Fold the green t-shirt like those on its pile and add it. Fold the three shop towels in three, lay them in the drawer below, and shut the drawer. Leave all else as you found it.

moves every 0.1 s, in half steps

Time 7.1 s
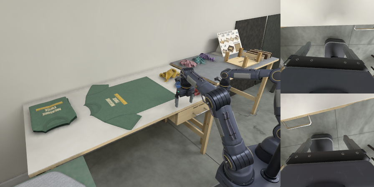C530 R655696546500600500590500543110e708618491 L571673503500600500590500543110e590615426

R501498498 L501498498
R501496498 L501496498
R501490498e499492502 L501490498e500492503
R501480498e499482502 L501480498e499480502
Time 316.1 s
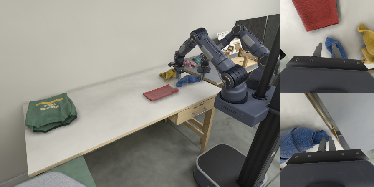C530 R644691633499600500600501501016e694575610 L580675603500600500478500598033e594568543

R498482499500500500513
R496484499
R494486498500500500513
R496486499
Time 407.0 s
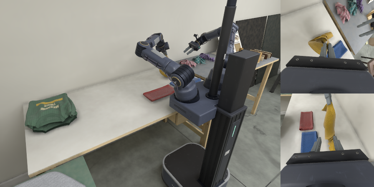C530 R605633662420554472459488591040e674569609 L557629646538579548593467482005e503588545

R495488496493502512500 L488432493508524526500
R497488495492502514500 L488432493510524526500e518472504
R495486494492502514500 L486438492509524525500
R494486495492502514500 L485440491507522523500
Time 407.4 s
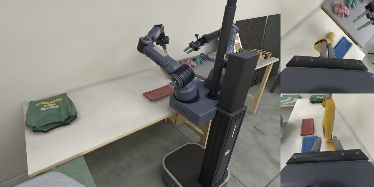C530 R604630661415543470462490592040e676572610 L554615645531583547592486464005e506581545

R494488495493502512500 L486442489507520523500
R494490495491502511500 L487444487508520522500
R493488492491502511503 L484448488507520521500
R492488494493502512500 L483450486505520519500
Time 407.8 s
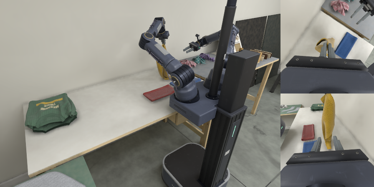C530 R603628661411534469464492593040e678575611 L551603643524585547587503450005e510574544

R491488493493502512500 L484450485506518518500
R491490493493502512500 L484450485508518519500e506484495
R491490493493502512500 L485452483507518521500
R491492493494500511500 L484456485505516519500
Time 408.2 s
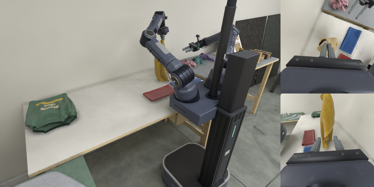C530 R601626660408524468466495594043e679577612 L548593640518586548578517439005e511570542

R491492493494500511500 L482458484506516518500
R489492491494502511500 L482460484506516515500
R489492491493502509500 L484460482506516515500
R489494491494502508500 L485462483505514516500
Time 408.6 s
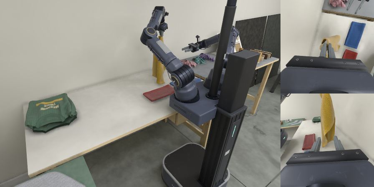C530 R599625659407516468467497594043e680579612 L544585637514586549568528432005e513565539

R489494491495502509500 L485466483505514516500
R489494491495502509500 L485468483505514514500
R489494491495500506500 L485470483506512512500
R489494491495500506500 L487472485504510511500
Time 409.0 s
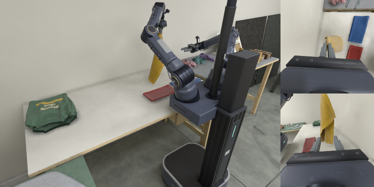C530 R596624657406509468468499595043e681581613 L541578634510586551558537427005e513562537

R489496491497500508500 L488476486503510512500
R492498491497502508500 L490478487504510511500e500498497
R491496493496502505500 L490480487504510508500
L491488488502506507500
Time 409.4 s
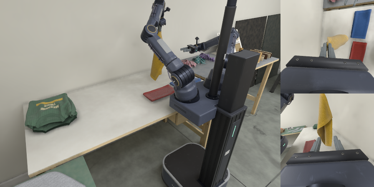C530 R595624656405504469469500595043e681583613 L539574632507585552550542424005e513561535

hold
L500498497
hold
hold
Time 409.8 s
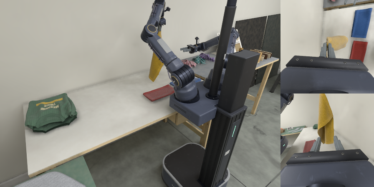C530 R594624656405504469469500595043e681583613 L539574632506585552549543424005e514560535

hold
hold
hold
hold
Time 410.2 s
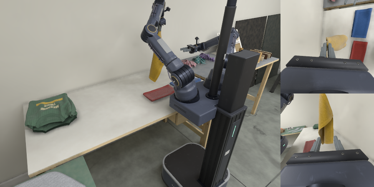C530 R594624656405504469469500595043e681583613 L539574632506585552549543424005e513560535

hold
hold
hold
hold
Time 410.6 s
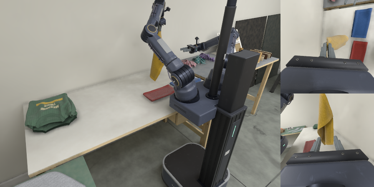C530 R594624656405504469469500595043e681583613 L539574632506585552549543424005e513560535

hold
hold
hold
hold
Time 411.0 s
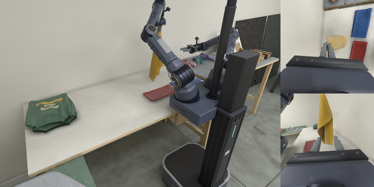C530 R594624656405504469469500595043e681583613 L539574632506585552549542424005e513560535

hold
hold
hold
hold
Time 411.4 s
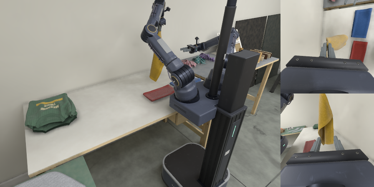C530 R594624656405504469469500595043e681583613 L539574632506585552549542424005e513560535

hold
hold
hold
hold
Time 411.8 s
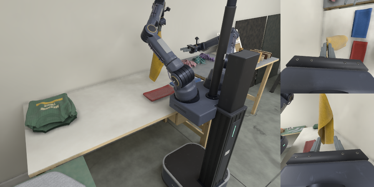C530 R594624656405504469469500595043e681583613 L539574632506585552549543424005e513560535

hold
hold
hold
hold
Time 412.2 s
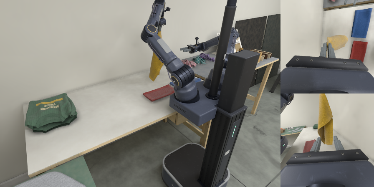C530 R594624656405504469469500595043e681583613 L539574632506585552549542424005e513560535

hold
hold
hold
hold
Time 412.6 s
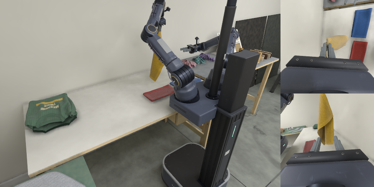C530 R594624656405504469469500595043e681583613 L539574632506585552549542424005e513560535

hold
hold
hold
hold
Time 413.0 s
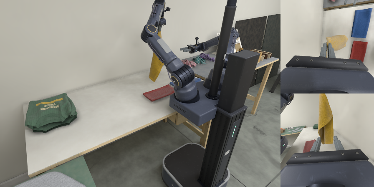C530 R594624656405504469469500595043e681583613 L539574632506585552549542424005e513560535

hold
hold
hold
hold
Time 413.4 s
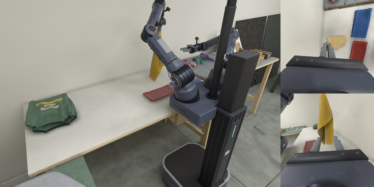C530 R594624656405504469469500595043e681583613 L539574632506585552549542424005e513560535

hold
hold
hold
hold
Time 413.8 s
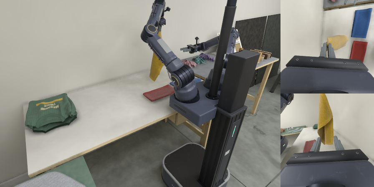C530 R594624656405504469469500595043e681583613 L539574632506585552549542424005e513560535

hold
hold
hold
hold
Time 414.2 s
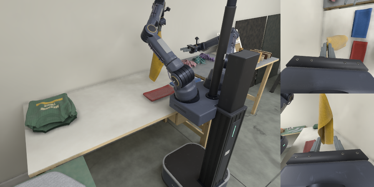C530 R594624656405504469469500595043e681583613 L539574632506585552549542424005e513560535

hold
hold
hold
hold
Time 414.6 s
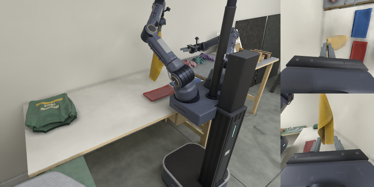C530 R594624656405504469469500595043e681583613 L539574632506585552549542424005e513560535

hold
hold
hold
hold
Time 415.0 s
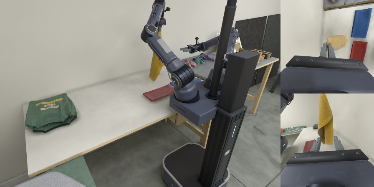C530 R594624656405504469469500595043e681583613 L539574632506585552549542424005e513560535

hold
R498498496500498500500 L499498494499506504500
R495498494 L499500494498512509500
R493500492500498500500 L498500493497516510500
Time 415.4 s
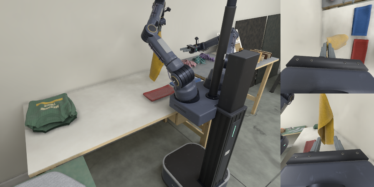C530 R594624656405504468468500595043e681583614 L539574632506586551543543421005e514560535

R493500492500496500500 L497500490497516510500
R493500492 L497500490497518513500
R493500492501496498500 L497500490496520515500
R493500492501496498500 L497500490496522515500
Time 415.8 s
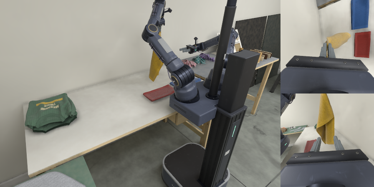C530 R593625655406504465465500594043e680583614 L539574630505588547528544415005e515560536

R492500494500496500500 L499500492496524515500
R491500493500494500500 L497500490496526518500
R489500491501494498500 L496500492495526519500
R490502490501494498500 L496500489495526519500
